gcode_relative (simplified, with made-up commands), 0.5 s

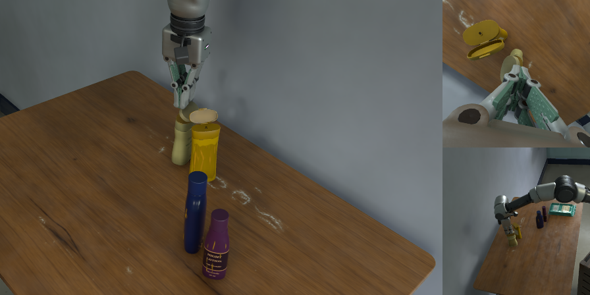R 864 335 151, 0 -1 -100, -77 64 -1, 0. Camera 595 -551 716, 30 74 -60, 94 -32 8

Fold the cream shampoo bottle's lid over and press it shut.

G91 G1 X-2.6 Y1.7 Z-22.4 A0.0 B0.0 C0.0 S0.2
